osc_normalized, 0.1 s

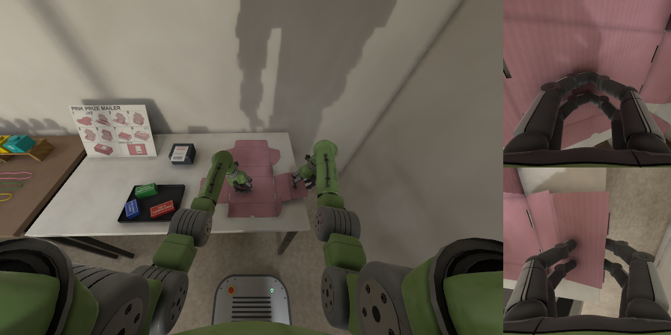R 565 -248 53, 0 18 -98, 1 -98 -18, 36, tips 18 -22 147, 18 30 147, -18 29 147, -18 -26 147. L 566 27 12, 1 -39 -92, 2 -92 39, 0, tips 18 9 146, 18 0 143, -18 -2 142, -18 7 144. Base. Head 0 52. Camera 103 0 783, 62 0 -79, 0 -100 0

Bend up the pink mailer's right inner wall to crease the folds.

[0.000, 0.004, 0.006, -0.098, 0.000, 0.000, 0.51, 0.000, 0.012, 0.001, 0.000, 0.000, 0.000, 0.000, 0.000, 0.000, 0.000, 0.007, 0.000, 0.000, 0.000, 0.000, 0.000, 0.000, 0.000, 1.00, 0.000, 0.000, 0.000, 0.000, 0.000, 0.000, 0.000, 0.000, 0.000, 0.000, 0.000, 0.000, 0.000, 0.000, 0.000, 0.000, 0.000]
